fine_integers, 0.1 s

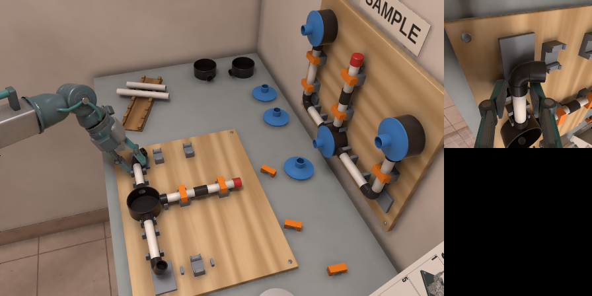R 662 263 895, 42 -16 -90, 91 -1 42, 32. Base. Camera 682 -455 1662, 20 66 -72, 96 -28 1
66156,26340,89535,19555,18762,2687,3177,0,0,0

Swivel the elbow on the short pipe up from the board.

66732,26171,89435,21964,22032,222,3177,2,1,-6
